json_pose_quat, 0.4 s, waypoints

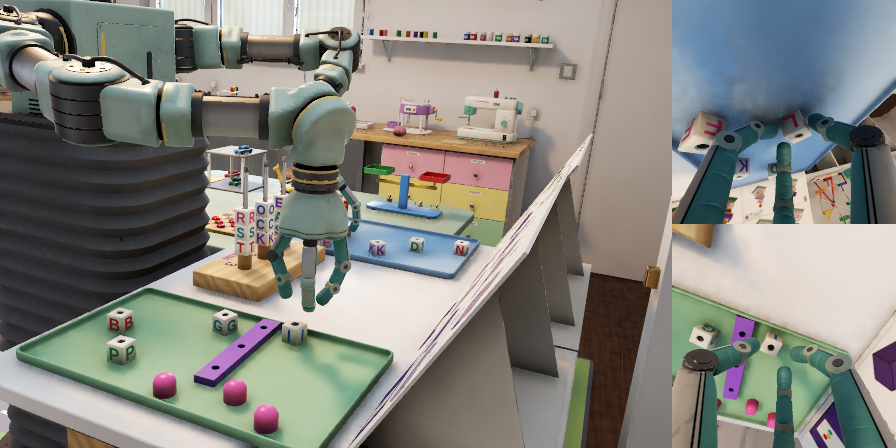R 631 -263 72, 0 0 -100, 99 -15 0, 33, tips 0 -39 147, 15 8 147, -15 9 146. L 483 200 29, 40 29 -87, -59 81 0, 33, tips 0 39 147, 14 -9 146, -15 -8 146. Base. Camera 959 -946 395, -38 88 -28, 91 41 5
{"right": {"position": [0.631, -0.263, 0.072], "rotation": [0.000, 0.759, 0.651, 0.001], "gripper": 0.033, "thumb": [0.000, -0.039, 0.147], "index": [0.015, 0.008, 0.147], "middle": [-0.015, 0.009, 0.146]}, "left": {"position": [0.483, 0.200, 0.029], "rotation": [0.244, -0.299, 0.919, 0.080], "gripper": 0.033, "thumb": [0.000, 0.039, 0.147], "index": [0.014, -0.009, 0.146], "middle": [-0.015, -0.008, 0.146]}, "base": [0.000, 0.000, 0.000]}

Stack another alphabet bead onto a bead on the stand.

{"right": {"index": [0.014, 0.009, 0.148]}, "left": {"position": [0.483, 0.200, 0.028], "rotation": [0.244, -0.299, 0.919, 0.079], "gripper": 0.025, "thumb": [0.000, 0.033, 0.147], "index": [0.012, -0.007, 0.146], "middle": [-0.012, -0.006, 0.146]}}
